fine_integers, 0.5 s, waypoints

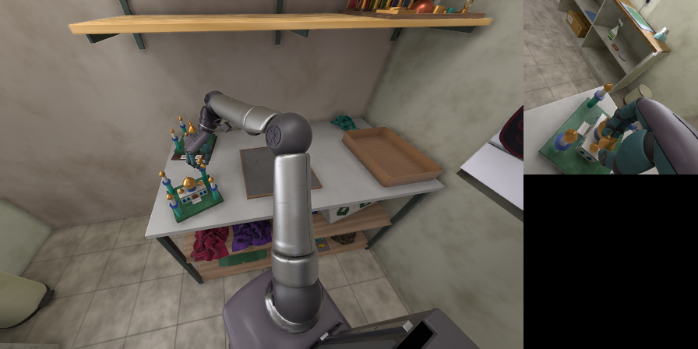R 577 78 1010, 0 0 -100, -20 98 0, 15, tips 15 31 124, 24 61 125, 6 62 125, -10 43 56, -22 42 51. Base. Camera 14 115 1466, 62 -33 -71, -47 -88 0
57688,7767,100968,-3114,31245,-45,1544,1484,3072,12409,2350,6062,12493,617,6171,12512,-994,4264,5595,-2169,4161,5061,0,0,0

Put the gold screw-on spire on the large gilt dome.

59498,14965,98968,-6960,30632,-37,163,1585,4508,11984,2234,5377,12280,587,5364,12195,-1006,4286,5570,-2123,4142,5077,-34,53,0
